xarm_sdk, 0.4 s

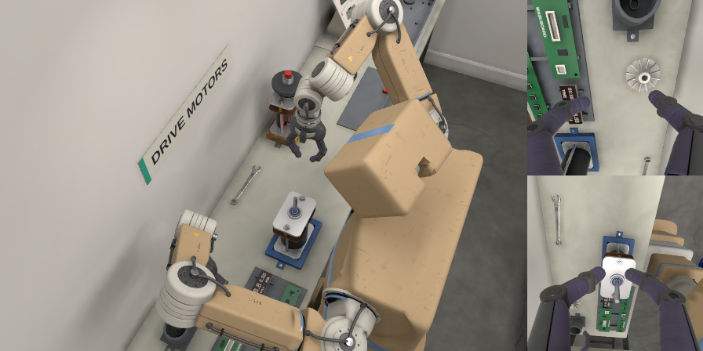R 290 -184 310, 1 1 -100, -100 -8 -1, 23, tips 0 -20 146, 0 20 147. L 406 191 141, -1 0 -100, 100 1 -1, 69, tips 0 49 146, 0 -37 139. Base. Camera 3 551 1388, 28 -48 -83, -89 -45 -4
right.set_servo_cartesian([290.4, -184.3, 310.5, -179.6, 0.7, -85.7])
right.set_gripper_position(156)
right.move_thumb(0.0, -20.0, 146.3)
right.move_index(0.0, 19.7, 146.8)
left.set_servo_cartesian([405.6, 191.0, 140.7, -179.2, -0.1, 90.6])
left.set_gripper_position(467)
left.move_thumb(0.0, 49.1, 146.3)
left.move_index(0.0, -36.8, 139.3)
base.move(0.0, 0.0, 0.0)

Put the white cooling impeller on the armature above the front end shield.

right.set_servo_cartesian([295.1, -213.5, 316.4, -179.9, 0.1, -85.7])
right.set_gripper_position(154)
right.move_thumb(0.0, -20.4, 146.6)
right.move_index(0.0, 19.8, 146.8)
left.set_servo_cartesian([457.0, 179.9, 61.2, -179.9, 0.0, 90.1])
left.set_gripper_position(316)
left.move_thumb(0.0, 33.5, 133.5)
left.move_index(0.0, -26.3, 130.5)
base.move(-0.1, -0.2, 0.0)
